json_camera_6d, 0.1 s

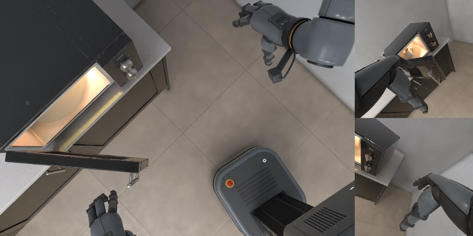R 181 -183 692, 0 10 99, -54 -84 9, 96, tips 17 -13 122, 29 106 124, 6 107 125, -18 107 121. L -130 235 687, 0 10 99, 54 84 -9, 96, tips 17 13 122, 29 -106 123, 6 -107 125, -18 -107 121. Camera 978, 0 -10 -99
{"right": {"position": [0.181, -0.183, 0.692], "rotation": [-0.841, 0.538, -0.051, -0.541, -0.837, 0.087], "gripper": 0.096, "thumb": [0.017, -0.013, 0.122], "index": [0.029, 0.106, 0.124], "middle": [0.006, 0.107, 0.125], "ring": [-0.018, 0.107, 0.121]}, "left": {"position": [-0.130, 0.235, 0.687], "rotation": [0.841, -0.539, 0.051, 0.541, 0.836, -0.087], "gripper": 0.096, "thumb": [0.017, 0.013, 0.122], "index": [0.029, -0.106, 0.123], "middle": [0.006, -0.107, 0.125], "ring": [-0.018, -0.107, 0.121]}}

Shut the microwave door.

{"right": {"position": [0.181, -0.183, 0.692], "rotation": [-0.841, 0.538, -0.051, -0.541, -0.837, 0.087], "gripper": 0.096, "thumb": [0.017, -0.013, 0.122], "index": [0.029, 0.106, 0.124], "middle": [0.006, 0.107, 0.125], "ring": [-0.018, 0.107, 0.121]}, "left": {"position": [-0.133, 0.235, 0.696], "rotation": [0.850, -0.522, 0.070, 0.526, 0.849, -0.055], "gripper": 0.086, "thumb": [0.017, 0.002, 0.124], "index": [0.028, -0.095, 0.124], "middle": [0.006, -0.095, 0.125], "ring": [-0.017, -0.095, 0.121]}}
